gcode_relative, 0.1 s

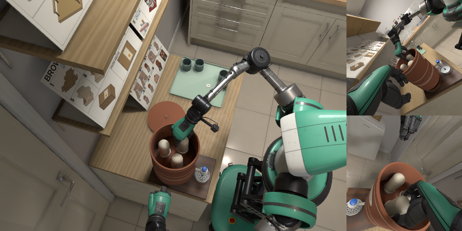R 482 18 318, 0 -2 -100, 55 83 -2, 34, tips 17 13 125, 15 81 125, 6 44 69, -10 40 60, -22 40 54. L 485 298 388, 19 -25 -95, -4 97 -26, 24, tips 15 -27 124, 23 -67 125, 6 -66 125, -10 -40 66, -22 -40 59. Base. Camera 382 484 1556, 13 -42 -90, -96 -29 0

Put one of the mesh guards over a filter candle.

T1 G91 G1 X-0.5 Y0.1 Z-0.5 A-0.1 B0.0 C11.1 S36.6
T1 M100 (little) -0.2 -0.1 1.0
T2 G91 G1 X0.0 Y0.0 Z0.0 A0.0 B0.0 C0.0 S23.8
